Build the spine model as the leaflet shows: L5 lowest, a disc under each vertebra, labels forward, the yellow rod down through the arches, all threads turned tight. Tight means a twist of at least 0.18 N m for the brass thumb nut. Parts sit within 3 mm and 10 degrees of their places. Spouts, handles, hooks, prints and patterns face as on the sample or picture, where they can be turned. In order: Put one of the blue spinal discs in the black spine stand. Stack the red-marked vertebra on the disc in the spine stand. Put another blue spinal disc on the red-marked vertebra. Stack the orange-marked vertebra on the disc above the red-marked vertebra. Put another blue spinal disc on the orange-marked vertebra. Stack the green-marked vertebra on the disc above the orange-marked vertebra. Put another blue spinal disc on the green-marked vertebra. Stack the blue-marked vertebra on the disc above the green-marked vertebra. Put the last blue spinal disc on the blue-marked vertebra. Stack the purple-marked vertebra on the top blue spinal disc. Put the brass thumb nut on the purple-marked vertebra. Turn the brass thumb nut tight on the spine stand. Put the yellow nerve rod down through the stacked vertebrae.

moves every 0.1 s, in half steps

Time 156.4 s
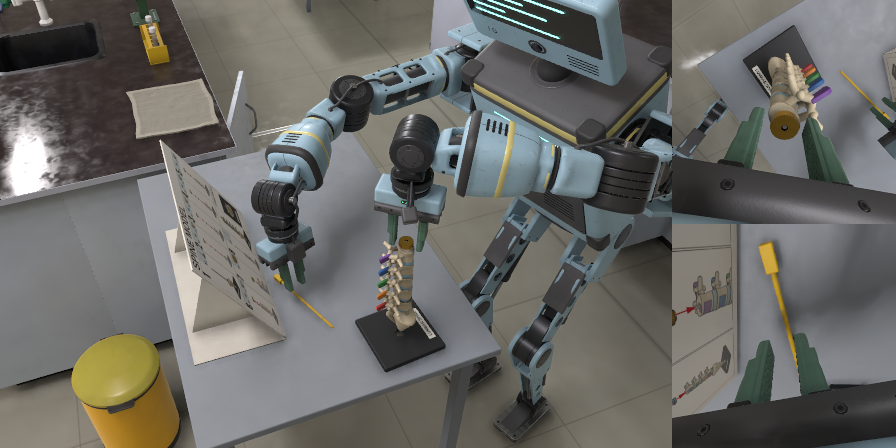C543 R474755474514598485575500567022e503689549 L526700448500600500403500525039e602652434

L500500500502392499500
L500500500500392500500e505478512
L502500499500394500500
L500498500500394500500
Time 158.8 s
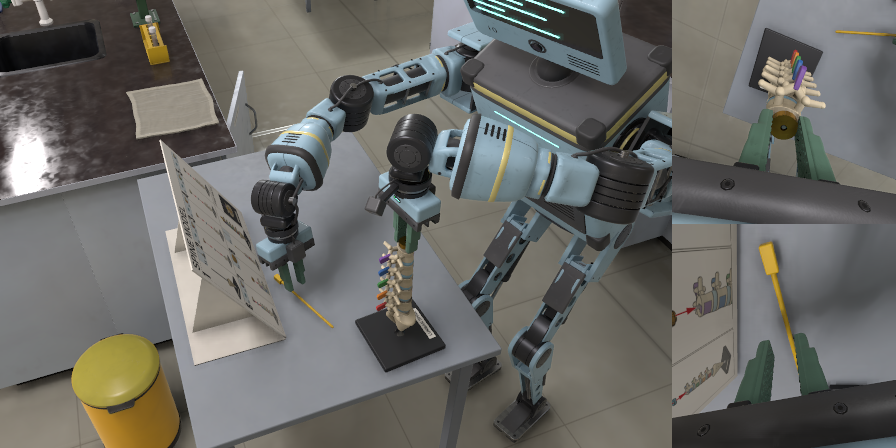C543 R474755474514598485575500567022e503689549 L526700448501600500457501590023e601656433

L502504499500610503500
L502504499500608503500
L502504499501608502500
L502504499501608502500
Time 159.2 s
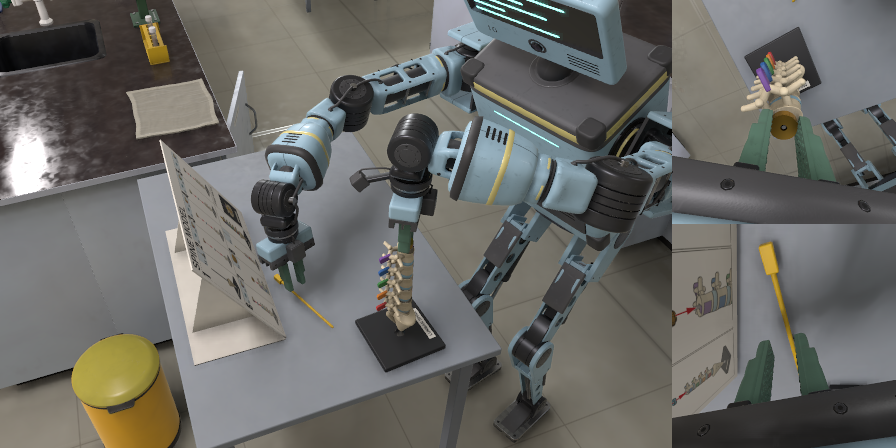C543 R474755474514598485575500567022e504689549 L526700448500600499536501593023e600658432

L502504499501608502500
L503504497500608500500e505510493
L503504497500608500500
L503504497500608500500
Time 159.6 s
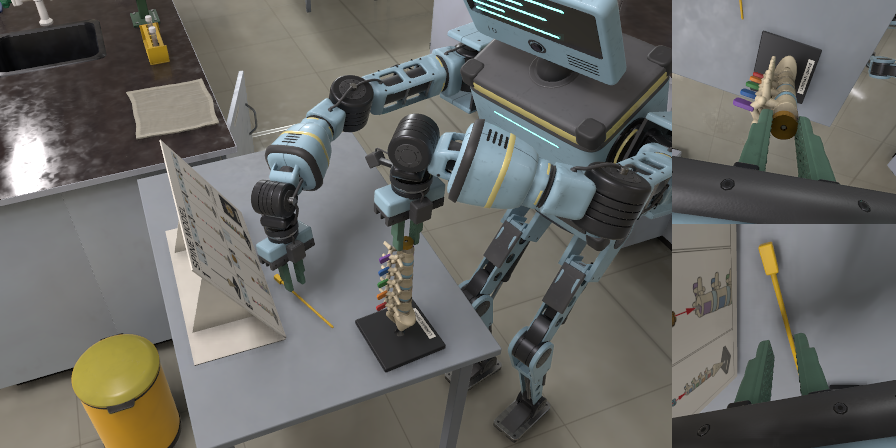C543 R474755474514598485575500567022e503689549 L526700449500600500593500537023e600661431

L503504497500608500500
L503504497500608500500
L502504496498606501500
L502504496498608501500e502506496
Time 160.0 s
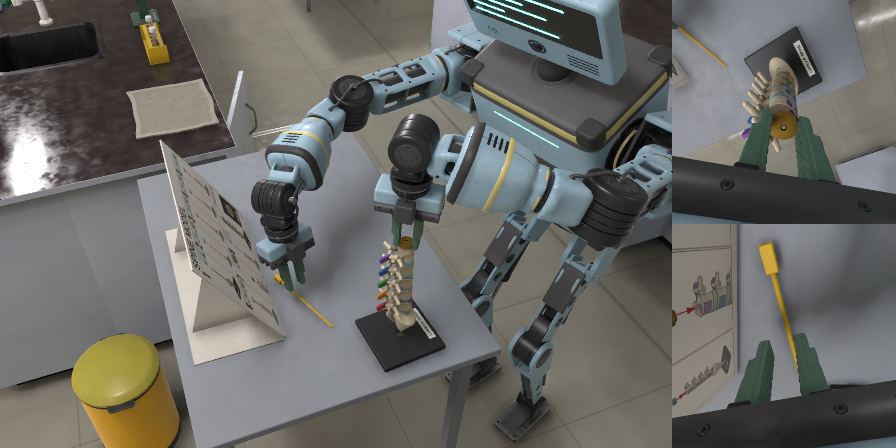C543 R474755474514598485575500567022e503689549 L526700449500600500591500458023e599664430

L502504496498602501500
L502504496498562501500
L500504497498522501500
hold
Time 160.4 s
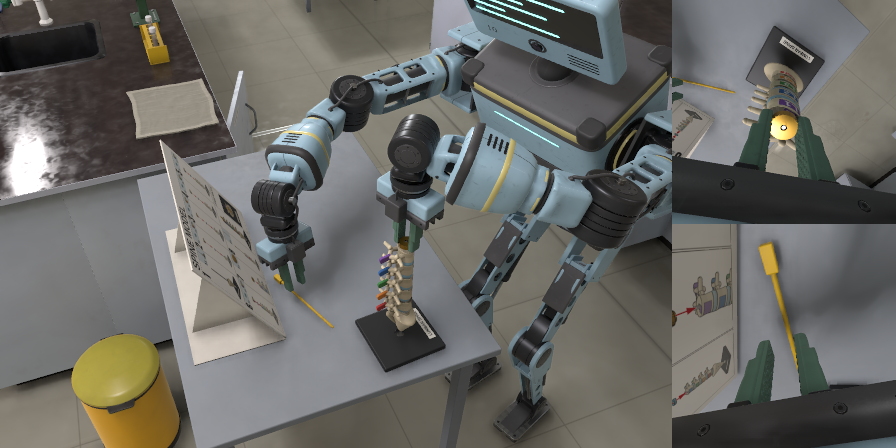C543 R474755474514598485575500567022e504689549 L526700449500600500568500427023e599664430

hold
L502504496498544501500
L502504496500590503500
L502504496500604503500
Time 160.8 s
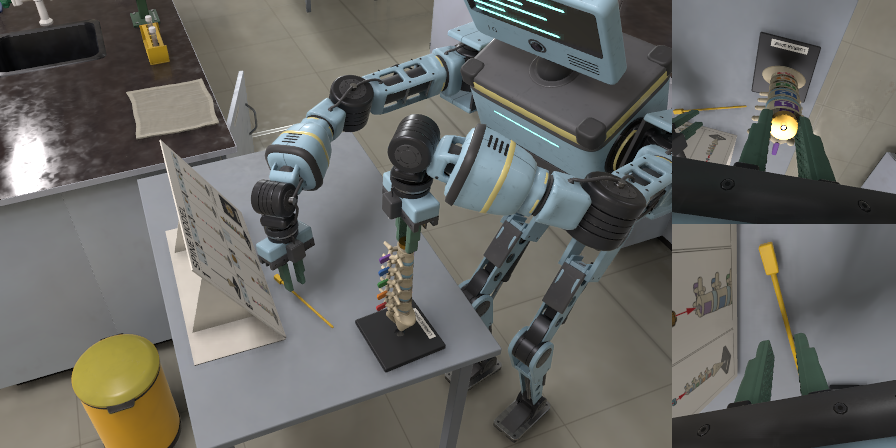C543 R474755474514598485575500567022e504689549 L526700448500600500531500405023e599665430

L500504497500598503500
L500504497500562503500
hold
L500504497500504500500
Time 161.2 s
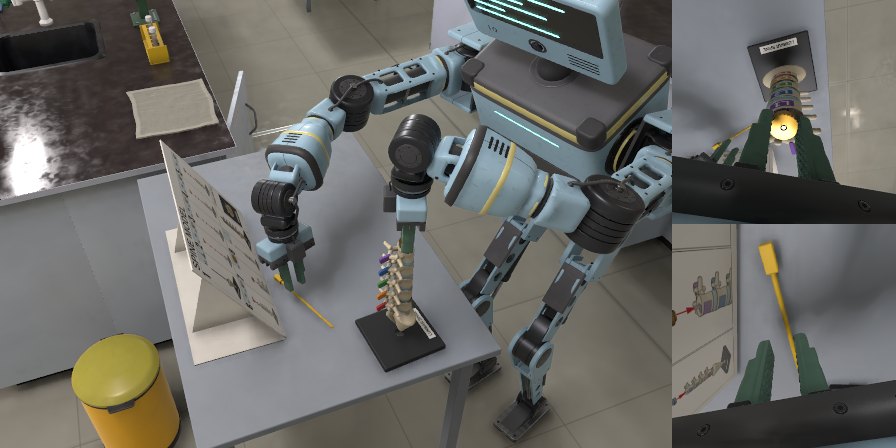C543 R474755474514598485575500567022e504689549 L526700448500600500494500400023e598667430

hold
hold
L500504497500500500516
hold
hold
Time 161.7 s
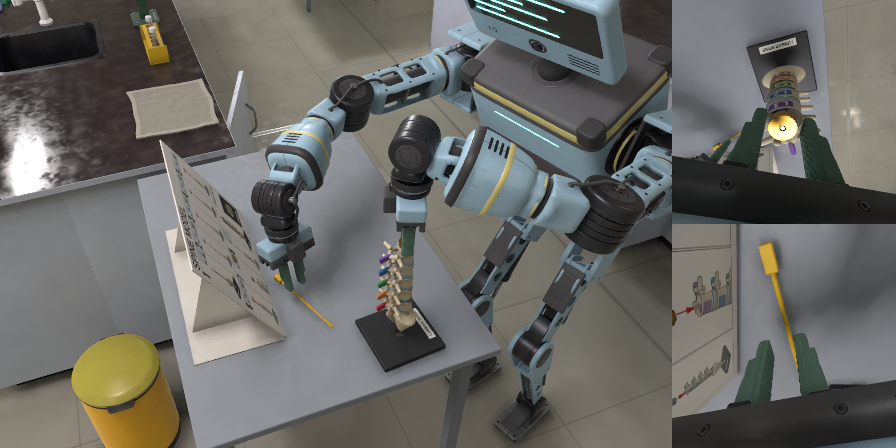C543 R474755474514598485575500567022e504689549 L527701448500600500494500400039e598667429

hold
L500500500500492500500
L500500500500454500500
L500498500501414502500e503488500
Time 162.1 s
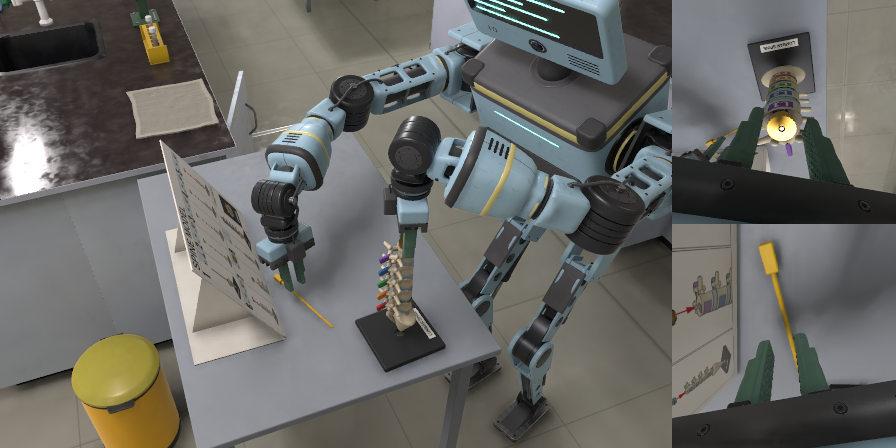C543 R474755474514598485575500567022e504689549 L526701448500600500509500400039e599667429

L500498500501398502500
L501498502502394499500
L501500502502394499500
L498498501500394500500
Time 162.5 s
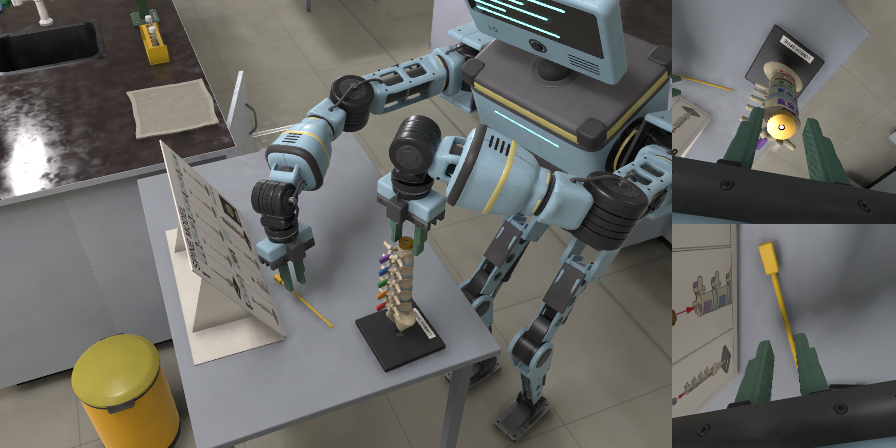C543 R474755474514598485575500567022e504689549 L527700448500600500577500437039e599665430

L500500500500394500500e503486503
L500500500502392499500
L500500500503394500500
L497498500500394500500
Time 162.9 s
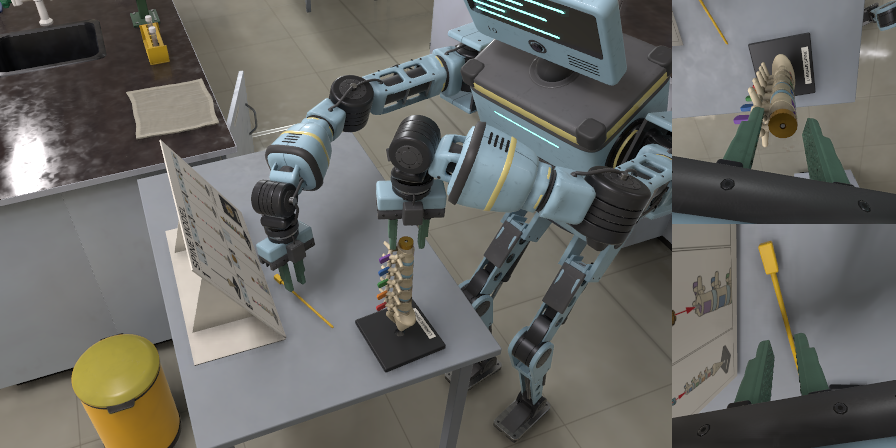C543 R474755474514598485575500567022e503689549 L526700448500600500599500512039e600662430

L500500500500394500500
L500500500500394500500e505484503
L500500500502392499500
L500498500502394499500
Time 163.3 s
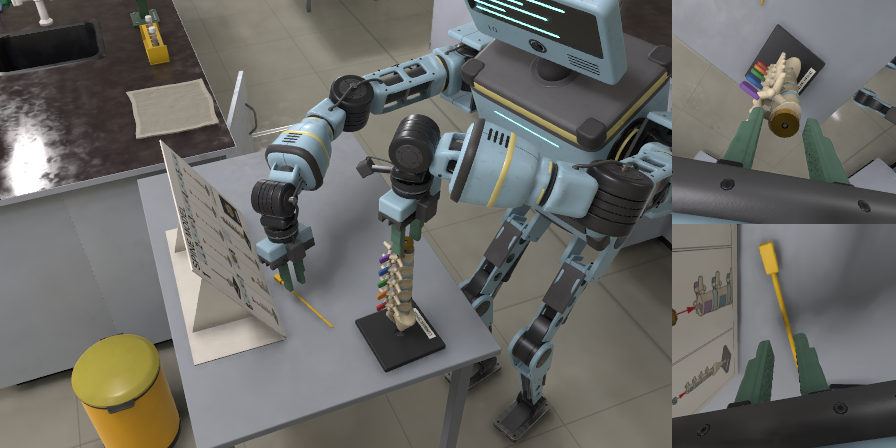C543 R474755474514598485575500567022e504689549 L526700448500600500560500580039e600659431

L499502498500394500500
L500500500500394500500
L500500500500394500500
L500500500500394500500e505482506
